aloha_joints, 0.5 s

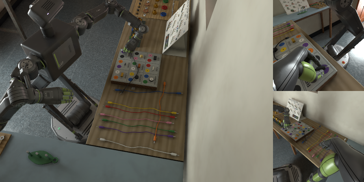R joints 73 74 -25 106 -52 97 -163, 323 -278 378, -31 38 -87, 77 64 1, 96, tips 15 -12 123, 21 106 124, 4 106 125, -13 107 122, -28 104 102. L joints 62 86 -80 90 128 -93 -79, 265 423 61, -45 -2 -89, -4 100 0, 2, tips 15 -34 124, 16 -58 125, 7 -45 64, -10 -42 57, -22 -41 52. Torso joints 395. Base. Camera 930 -627 1247, -27 52 -81, 87 49 2
[1.091, 1.499, -1.391, 1.578, 2.228, -1.626, -1.378, 0.02, 0.015, -0.034, 0.124, 0.016, -0.058, 0.125, 0.007, -0.045, 0.064, -0.010, -0.042, 0.057, -0.022, -0.041, 0.052, 1.265, 1.294, -0.440, 1.847, -0.908, 1.698, -2.838, 1.00, 0.015, -0.012, 0.123, 0.021, 0.106, 0.124, 0.004, 0.106, 0.125, -0.013, 0.107, 0.122, -0.028, 0.104, 0.102, 0.395, 0.000, 0.000, 0.000]

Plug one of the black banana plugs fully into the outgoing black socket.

[1.112, 1.514, -1.365, 1.596, 2.236, -1.661, -1.348, 0.00, 0.016, -0.045, 0.120, 0.017, -0.049, 0.122, 0.007, -0.045, 0.062, -0.011, -0.043, 0.056, -0.022, -0.042, 0.050, 1.265, 1.294, -0.440, 1.847, -0.908, 1.697, -2.838, 1.00, 0.015, -0.012, 0.123, 0.021, 0.106, 0.124, 0.004, 0.106, 0.125, -0.013, 0.107, 0.122, -0.028, 0.104, 0.102, 0.395, 0.000, 0.000, 0.000]
